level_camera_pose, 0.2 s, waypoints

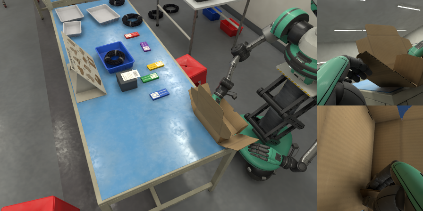R 285 1025 811, -60 80 6, -11 -1 -99, 0, tips 14 40 125, 20 52 124, 4 51 125, -12 51 121, -28 50 110. L 516 1018 577, -74 45 50, 55 83 8, 70, tips 15 -5 125, 21 -89 125, 4 -90 125, -12 -90 121, -27 -89 109. Base. Camera 1794, 1 76 65, 100 -1 0
R571756453440580506489499401000t500500500i500500500m500500500r500500500l500500500 L629755394426545550555583508070t500500500i500500500m500500500r500500500l500500500 B500500500

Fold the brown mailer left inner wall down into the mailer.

R571761454442581507489501401000t505533484i500487495m500493497r501497499l500498499 L628749400426534558559574532078t500505500i500495500m500496500r500496500l499494498
